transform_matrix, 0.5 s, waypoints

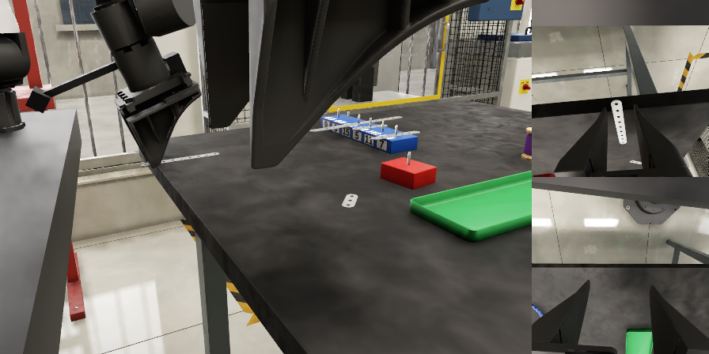R 279 -239 136, 0 2 -100, 0 100 2, 75. L 264 155 11, 34 5 -94, -10 99 1, 34. Camera 216 -453 186, 32 89 -34, 94 -34 -2
right matrix: -1.000 -0.004 0.001 0.279 -0.004 1.000 0.019 -0.239 -0.001 0.019 -1.000 0.136; gripper: 0.075
left matrix: -0.935 -0.101 0.339 0.264 -0.090 0.995 0.048 0.155 -0.342 0.015 -0.940 0.011; gripper: 0.034

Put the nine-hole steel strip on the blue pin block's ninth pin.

right matrix: -1.000 -0.005 0.000 0.279 -0.005 1.000 0.017 -0.238 0.000 0.017 -1.000 0.136
left matrix: -0.932 -0.102 0.349 0.265 -0.092 0.995 0.047 0.150 -0.352 0.012 -0.936 0.011; gripper: 0.006
